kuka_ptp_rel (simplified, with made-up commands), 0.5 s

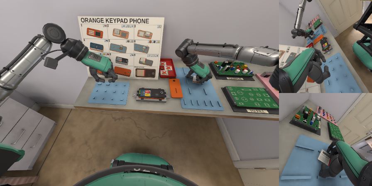R joints 98 26 -113 67 74 -106 150, 565 -285 3, 2 -13 -99, -32 -94 12, 28, tips 16 17 106, 16 77 107, 6 43 75, -10 40 66, -22 39 60. L joints 45 56 -29 114 96 -85 -43, 426 178 100, 1 0 -100, -8 100 0, 5, tips 18 -33 107, 18 -62 108, 6 -43 74, -10 -40 66, -21 -39 59. Torso joints 240. Base. Head 5 46. Camera 134 7 429, 59 6 -80, 8 -100 -1

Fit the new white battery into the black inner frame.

R: PTP_REL {A1 0.03, A2 0.01, A3 0.01, A4 -0.03, A5 0.01, A6 -0.01, A7 -0.06}
R: GRIP(21.5)
R: SET_thumb({thumb_x 0.6, thumb_y 2.3, thumb_z 0.4})
R: SET_index({index_x 0.2, index_y -4.7, index_z 0.2})
L: GRIP(5.1)
